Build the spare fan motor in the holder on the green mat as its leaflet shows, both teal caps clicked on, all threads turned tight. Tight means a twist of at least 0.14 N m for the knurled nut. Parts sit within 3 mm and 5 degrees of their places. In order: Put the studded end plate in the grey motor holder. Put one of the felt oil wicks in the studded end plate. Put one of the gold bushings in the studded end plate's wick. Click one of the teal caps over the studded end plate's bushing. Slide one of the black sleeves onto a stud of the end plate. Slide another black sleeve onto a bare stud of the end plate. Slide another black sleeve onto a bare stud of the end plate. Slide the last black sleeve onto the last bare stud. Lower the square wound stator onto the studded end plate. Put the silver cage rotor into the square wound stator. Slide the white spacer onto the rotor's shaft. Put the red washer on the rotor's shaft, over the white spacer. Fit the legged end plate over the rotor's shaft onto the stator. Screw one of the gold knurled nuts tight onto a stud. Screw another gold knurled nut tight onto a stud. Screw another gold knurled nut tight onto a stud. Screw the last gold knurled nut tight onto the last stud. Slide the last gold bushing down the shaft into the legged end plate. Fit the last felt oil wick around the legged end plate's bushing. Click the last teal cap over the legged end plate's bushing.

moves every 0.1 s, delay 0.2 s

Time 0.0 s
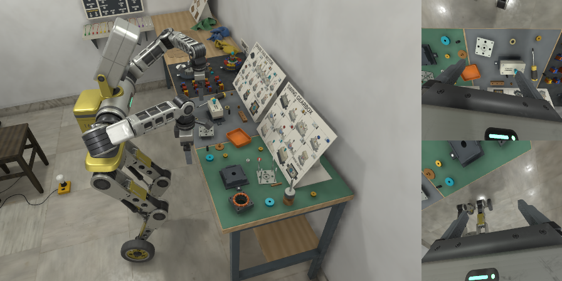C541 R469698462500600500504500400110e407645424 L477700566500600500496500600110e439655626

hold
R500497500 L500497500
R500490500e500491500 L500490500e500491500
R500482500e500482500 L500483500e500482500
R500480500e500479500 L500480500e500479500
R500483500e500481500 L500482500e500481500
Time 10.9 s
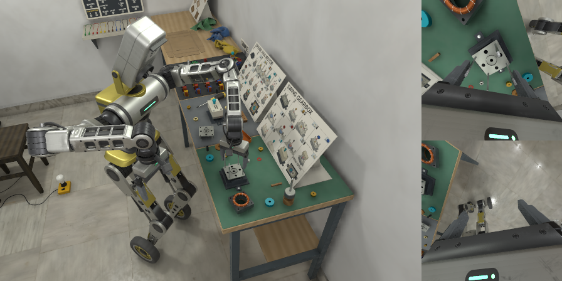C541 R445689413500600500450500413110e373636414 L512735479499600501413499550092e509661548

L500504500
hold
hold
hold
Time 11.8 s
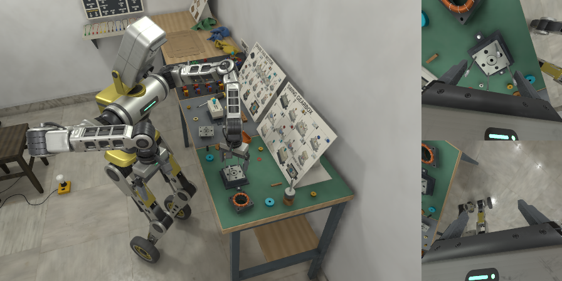C541 R445689413500600500450500413110e373636414 L512737479500600501413500550103e509662548

hold
L500490500
L500477500
L499462501
L499454506e495476510
L500462523500499501500e499477526
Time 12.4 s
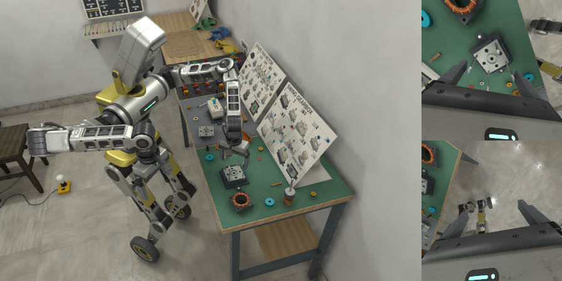C541 R445689413500600500450500413110e373636414 L512733479500600501413500550103e509660549

L501477543500497501500
L501492554500497500500
L500503558500497500500
L500507559501497500500
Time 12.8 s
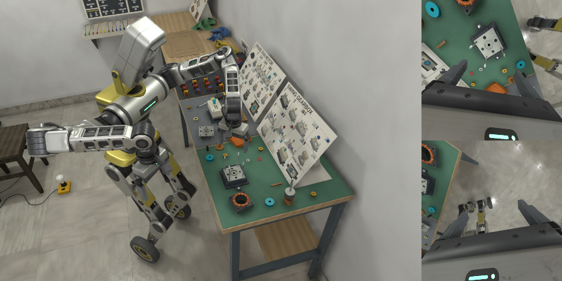C541 R445689413500600500450500413110e373636414 L512717489500600500412499548103e508651560

L501507559501497500500
L501506560501496500500e489507558
L500507560500496500500
L500507559500497500500
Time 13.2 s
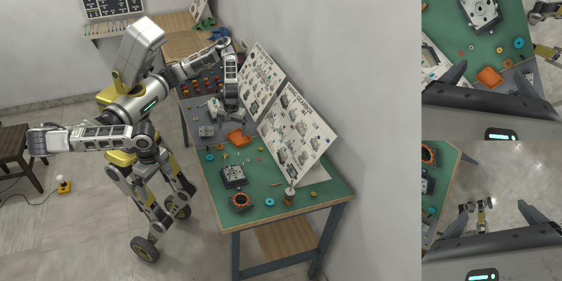C541 R445689413500600500450500413110e373636414 L511718515500600500410500544103e508652586

L501507559501497501500
L501507559501496501500
L501506560501496500500
L500506560501497500500
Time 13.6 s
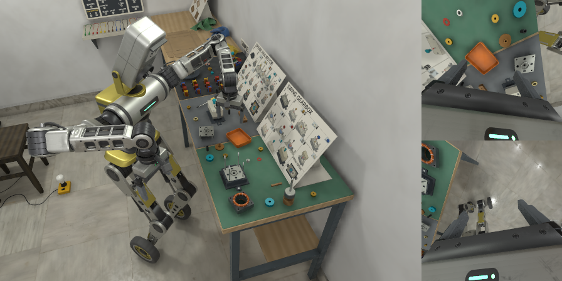C541 R445689413500600500450500413110e373636414 L511721541500600500408500540103e498661612

L500507560501497500500
L501507560501497500500
L501507560501497500500
L501507560501496500500e452524519
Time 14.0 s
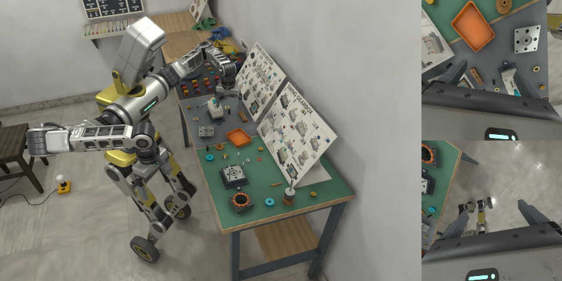C541 R445689413500600500450500413110e373636414 L510724567500600499406500535103e480679632

L501507560501496500500e453506516
L501508560502496500500e455494514
L501510556501497500500e459485511
L501519543501498500500e469486507
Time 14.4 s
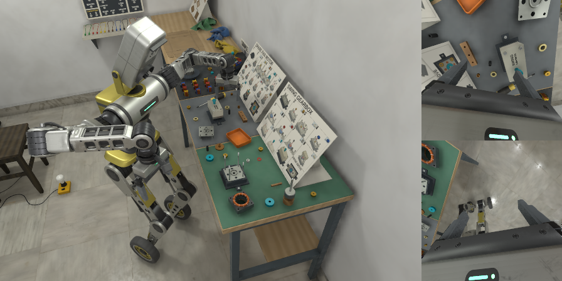C541 R445689413500600500450500413110e373636414 L510727593500600499405501530103e459691641

L501528527e482493503
L501533513501499500500
L500532504
L500524501
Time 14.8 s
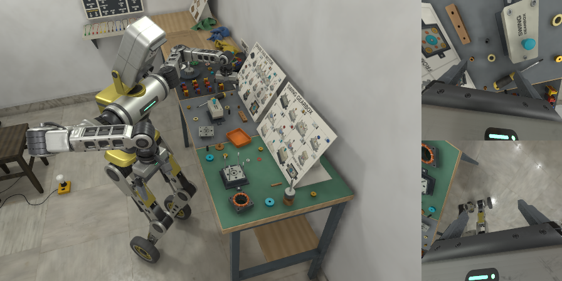C541 R445689413500600500450500413110e373636414 L510735612500600500404500527103e445686644

L500514500
L500506500
hold
L500500500
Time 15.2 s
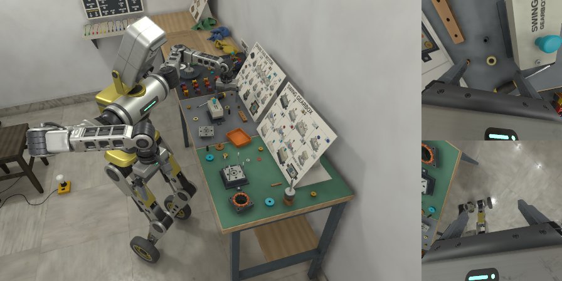C541 R445689413500600500450500413110e373636414 L510745613500600500403500526103e445685644

hold
L500500500500500500460
L500500500500500500460
L500500500500500500460
L500500500500500500471
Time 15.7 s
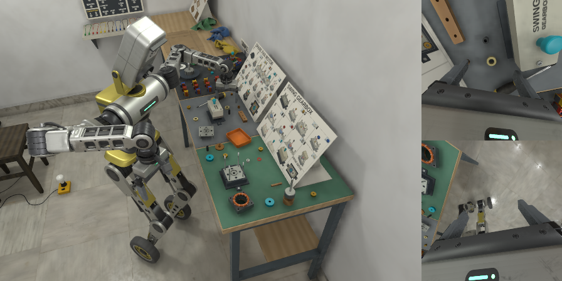C541 R445689413500600500450500413110e373636414 L510746613500600500403500526083e445685644

hold
hold
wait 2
L500509500
L500518500e501502500
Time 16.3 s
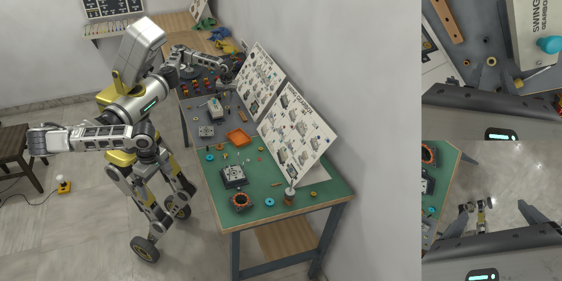C541 R445689413500600500450500413110e373636414 L510746613500600500403500526038e445685644

L501522500e502503500
L501521500e505502499
L500515500
L500509500
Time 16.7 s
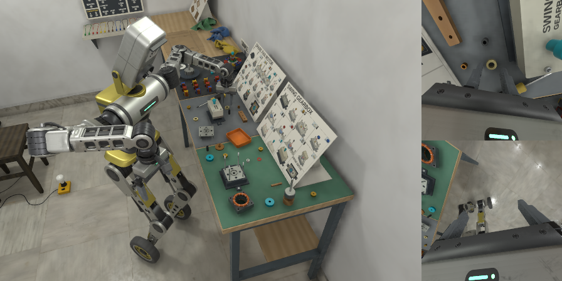C541 R445689413500600500450500413110e373636414 L510752613500600500403500526038e446686644

L500504500
hold
hold
L500500500500500500497
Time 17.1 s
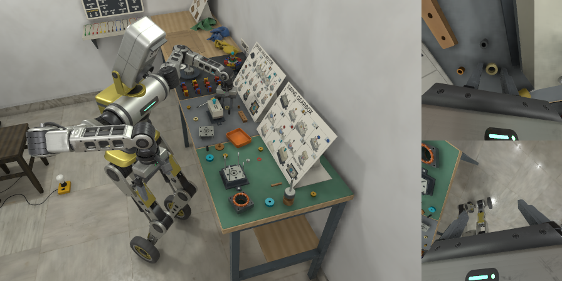C541 R445689413500600500450500413110e373636414 L510757613500600500403500526038e447686644

hold
L500500500500500500497
hold
L500500500500500500497
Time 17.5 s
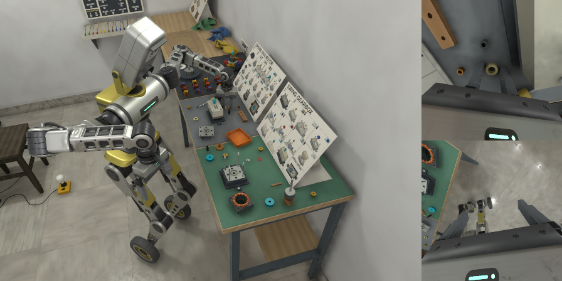C541 R445689413500600500450500413110e373636414 L510757613500600500403500526032e447686644

hold
L500500500500500500497
hold
L500500500500500500497
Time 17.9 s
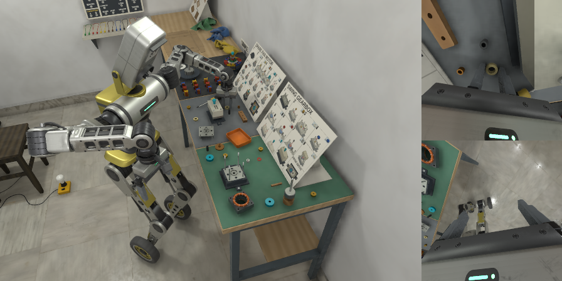C541 R445689413500600500450500413110e373636414 L510757613500600500403500526026e447686644

hold
L500500500500500500497
hold
L500500500500500500497
hold
L500500500500500500497
L500499500
L500490500
L500478500
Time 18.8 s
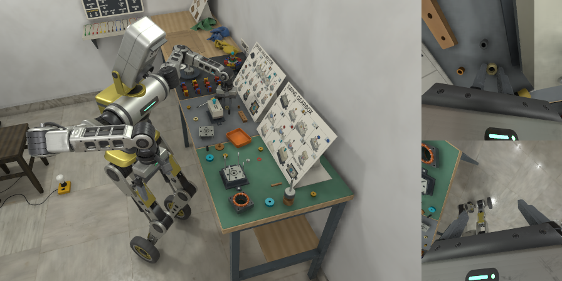C541 R445689413500600500450500413110e373636414 L510757613500600500403500526023e447686644

L500463499500500500497e496501500
L500453494e499502500
L500458478500498500500e510501499
L500469460500495500500
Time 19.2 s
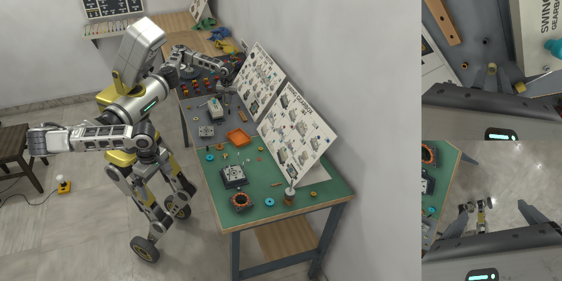C541 R445689413500600500450500413110e373636414 L510748613500600500403500526023e445686644

L500481448500494501500
L499490443500494501500
L499493441500493500500
L499494441500493500500
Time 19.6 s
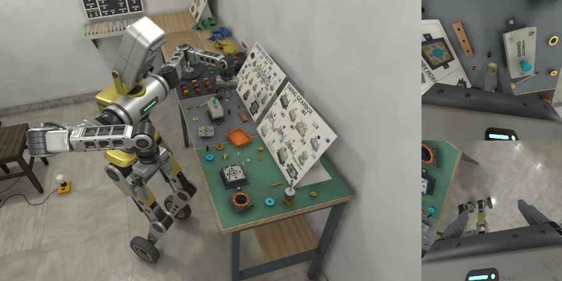C541 R445689413500600500450500413110e373636414 L510733597500600500402500520023e454684643

L500494441499493500500
L500493441499493500500
L499493441500493500500
L499494441500493500500e547485455
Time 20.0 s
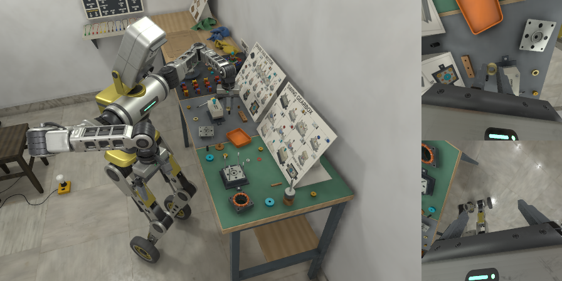C541 R445689413500600500450500413110e373636414 L511730571500600501401500510023e477680634

L500494441499493500500
L500493442499493500500
L499493442499494500500
L500493441499494500500
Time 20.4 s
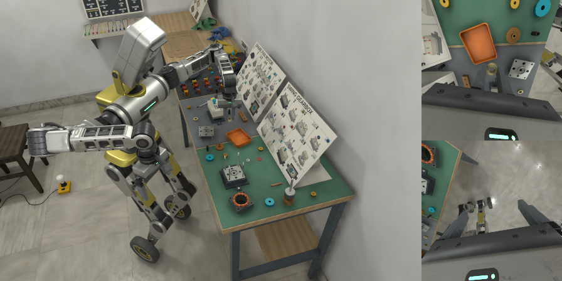C541 R445689413500600500450500413110e373636414 L511727545500600501400500500023e498673615

L500494441499493500500
L499494441500493499500e514490442
L499493442500494499500e508489442
L500493442499494500500
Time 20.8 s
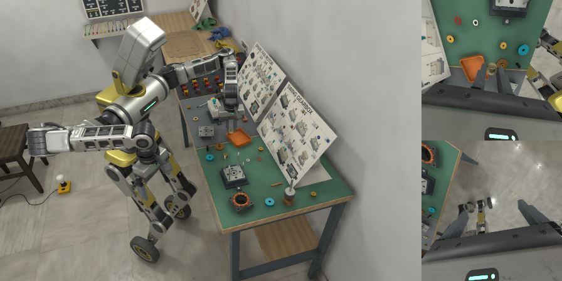C541 R445689413500600500450500413110e373636414 L511724519500600500401500489023e511669591

L500494442499493500500
L500498445499494499500
L500510457499496499500
L501524472499497500500
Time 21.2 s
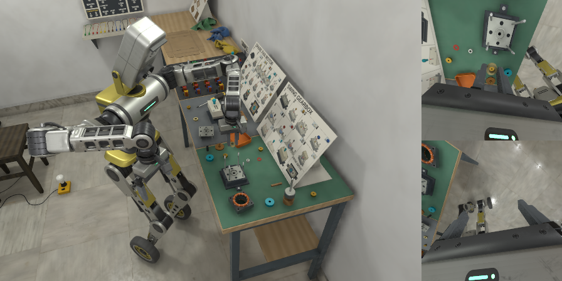C541 R445689413500600500450500413110e373636414 L511721493500600501402500479023e513666564

L502531487
L502531497
L501524501500500499500
L500515501
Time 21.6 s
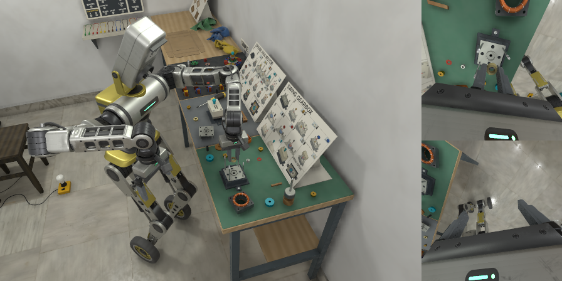C541 R445689413500600500450500413110e373636414 L512730479499600500403500474023e512671551

L500507501
hold
hold
hold
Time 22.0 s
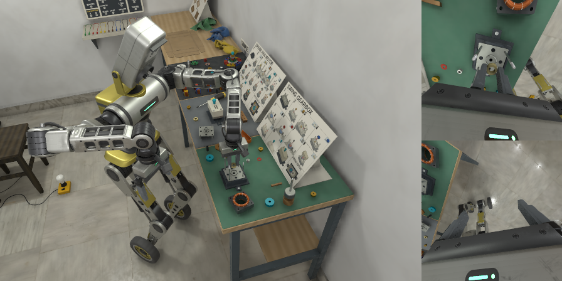C541 R445689413500600500450500413110e373636414 L512737479500600500403500474023e512674551

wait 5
L501509500
L502517500
L501519500
L500515499
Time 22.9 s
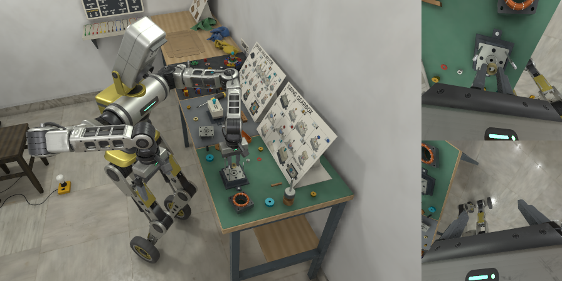C541 R445689413500600500450500413110e373636414 L512739479500600500403500474023e512675551

L499509500
hold
L500500500
hold
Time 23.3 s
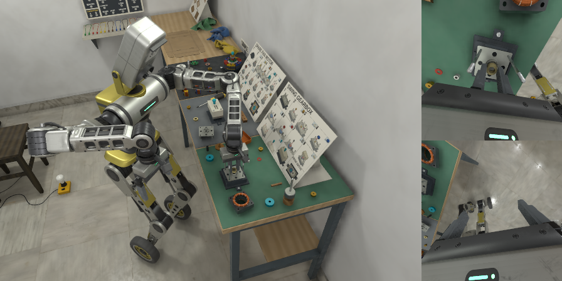C541 R445689413500600500450500413110e373636414 L512745479500600500403500474023e512678550

hold
L500502500
L500505500
L500507500
L500506500
hold
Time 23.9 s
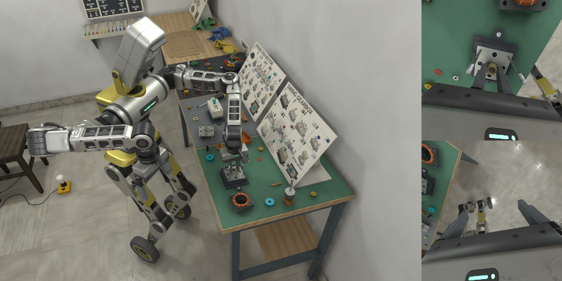C541 R445689413500600500450500413110e373636414 L512746479500600500403500474023e512679550

hold
hold
L500501500
L500502500
hold
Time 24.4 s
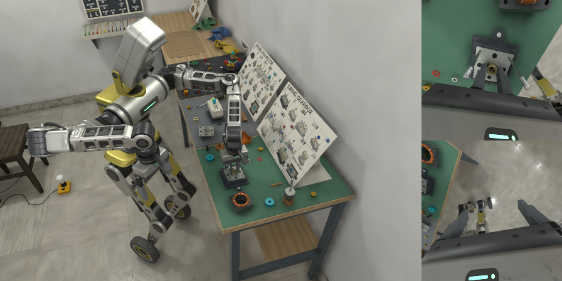C541 R445689413500600500450500413110e373636414 L512748479500600500403500474023e512680550

hold
L500500500500500500509
hold
hold
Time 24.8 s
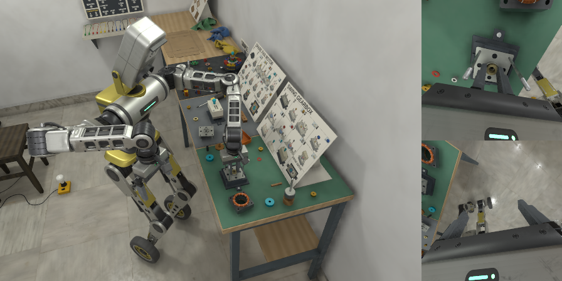C541 R445689413500600500450500413110e373636414 L512748479500600500403500474025e512680550

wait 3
L500489500
L500475500
L500458500
L501446502e499470504
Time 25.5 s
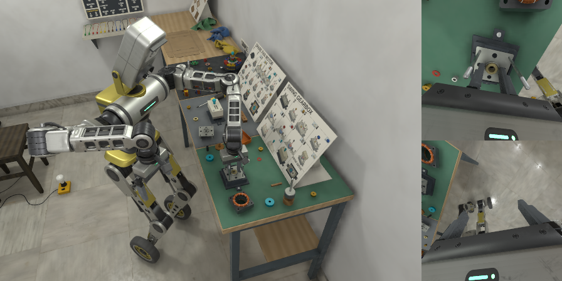C541 R445689413500600500450500413110e373636414 L512747479500600500403500474032e512679550

L501443509
L501450519
L502473538
L504497555
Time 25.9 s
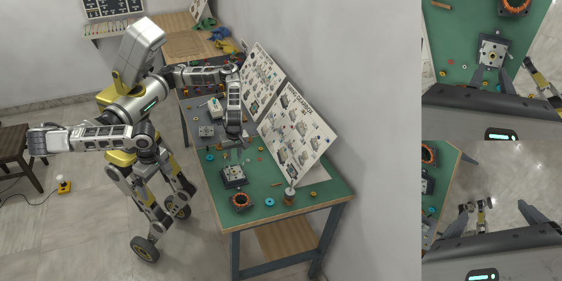C541 R445689413500600500450500413110e373636414 L512725481501600500403501474032e512668553

L504509562
L504511563
L503511563
L503512563
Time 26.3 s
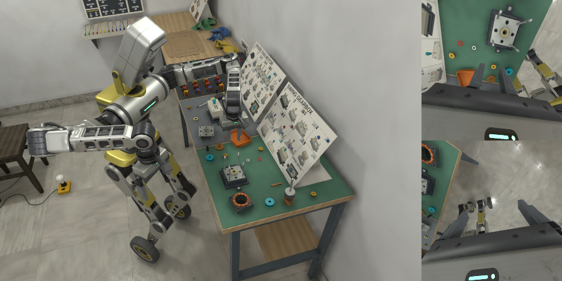C541 R445689413500600500450500413110e373636414 L513719502501600500403501474032e513666575

L504512563
L504511563
L503511562
L503511562
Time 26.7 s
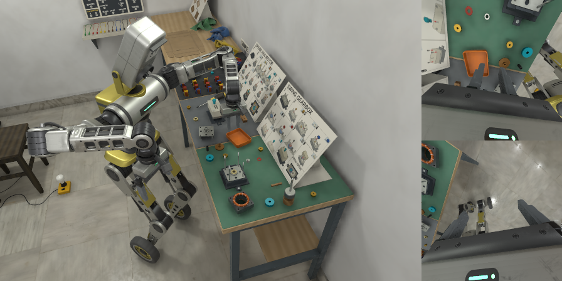C541 R445689413500600500450500413110e373636414 L514724530501600500403501474032e507671602

L504510562
L504510562
L504510562500500501500
L504510562
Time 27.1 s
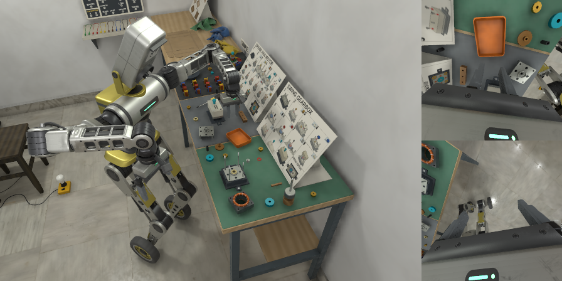C541 R445689413500600500450500413110e373636414 L515728554501600500403500474032e490677625

L504510562e453512523
L503510562e456513518
L503510561e459510514
L504510562e466507509
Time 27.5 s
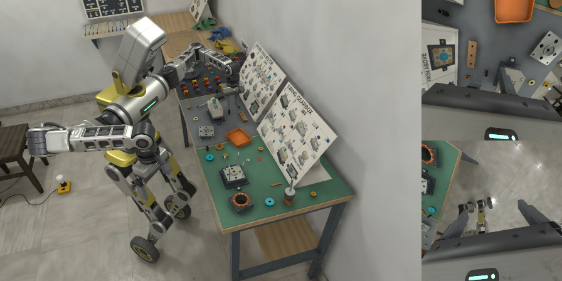C541 R445689413500600500450500413110e373636414 L516733585500600499403500474032e468682639

L504510562e471506506
L504510561
L504510561
L504510561e489502501
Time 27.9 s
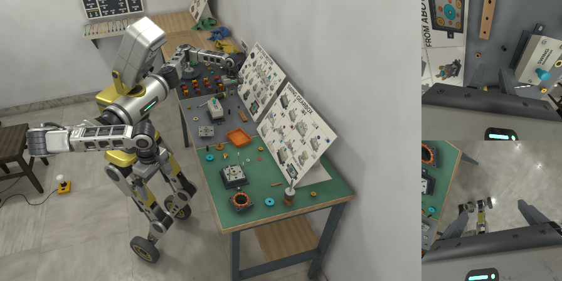C541 R445689413500600500450500413110e373636414 L517737613499600499403499474032e451685643

L504510556e494504500
L503510546
L502510528
L502510510
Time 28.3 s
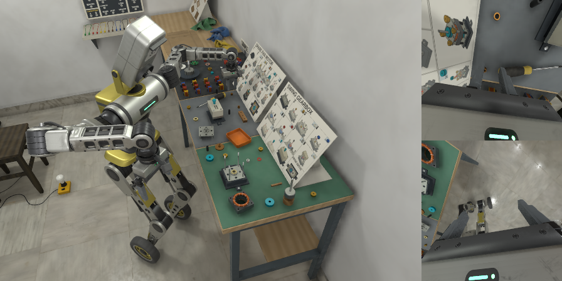C541 R445688413500600500450500413110e373635414 L518742639499600499403499474032e446686644

L501507501
L501502500
hold
hold
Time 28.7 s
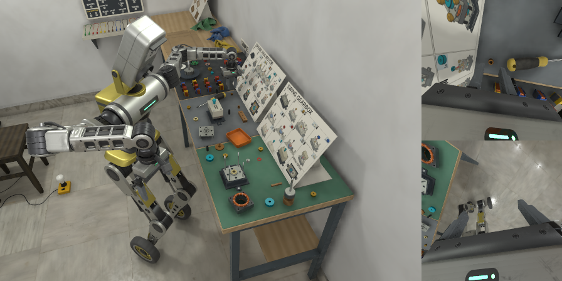C541 R445689413500600500450500413110e373635414 L518746647500600500403499474032e446686644

L501509500500500500494
L501518501
L501521501500500499500
L501519501
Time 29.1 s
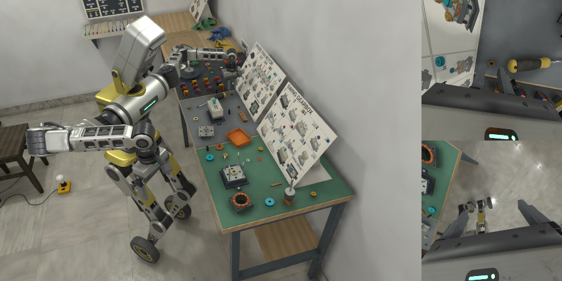C541 R445689413500600500450500413110e373635414 L518748647500600500403500474026e447686643

L501514500e502503500
L500509500e501503500
L500504500e500502500
Le500500500
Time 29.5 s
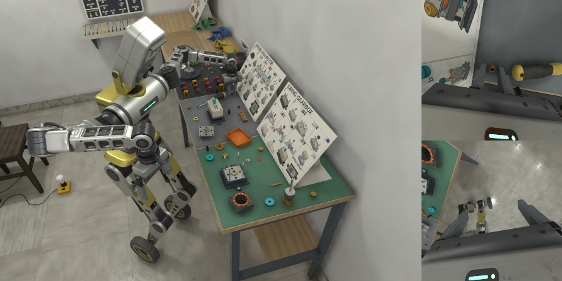C541 R445689413500600500450500413110e373636414 L519756647500600500403500474026e448687643

L500501500
hold
L500500500500500500474
hold
hold
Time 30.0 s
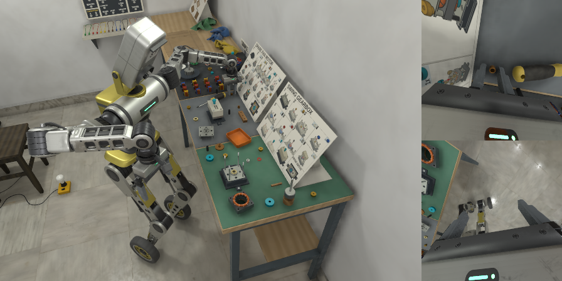C541 R445689413500600500450500413110e373636414 L519757647500600500403500474026e448687643

hold
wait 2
L499488500
L499476497
L498470482e495498501
